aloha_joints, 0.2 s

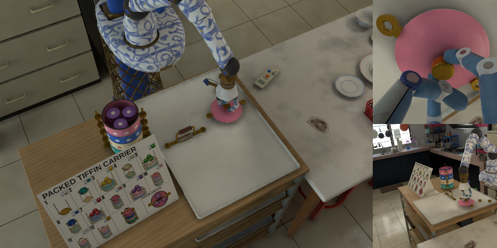R joints -16 43 7 100 -9 37 -68, 510 172 53, 0 0 -100, -10 99 0, 32, tips 0 29 102, 20 10 147, -20 10 147. Torso joints 582. Base. Camera 1308 -420 1419, -49 25 -84, 46 89 -1
[-0.271, 0.759, 0.127, 1.745, -0.151, 0.644, -1.187, 0.23, 0.000, 0.029, 0.102, 0.020, 0.010, 0.147, -0.020, 0.010, 0.147, 0.582, 0.000, 0.000, 0.000]

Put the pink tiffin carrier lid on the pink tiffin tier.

[-0.224, 0.655, 0.143, 1.777, -0.137, 0.715, -1.217, 0.13, 0.000, 0.029, 0.102, 0.004, 0.008, 0.141, -0.006, 0.008, 0.142, 0.582, 0.000, 0.000, 0.000]
